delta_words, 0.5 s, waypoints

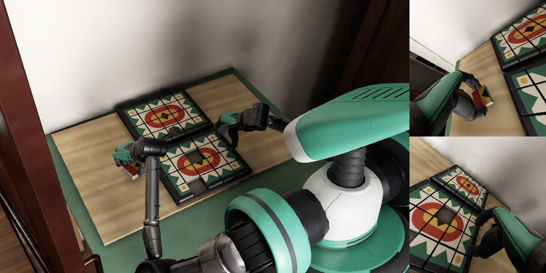R 139 968 908, -1 100 2, -48 -3 87, 57, tips 15 11 125, 24 82 126, 6 83 125, -10 40 66, -21 39 60. L -150 1001 805, -2 100 1, 73 2 -68, 45, tips 15 -17 124, 23 -76 125, 7 -77 125, -10 -42 56, -22 -42 51. Base. Camera 1070, 5 72 69, 100 -7 0

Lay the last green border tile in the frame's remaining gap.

R right 25 down 1 away 59 ccw 3 open 1t500500500i500500500m500500500r500500500l500500500 L right 68 away 32 cw 37 close 14t502479496i499511498m500511497r499501501l501501501 B501500500
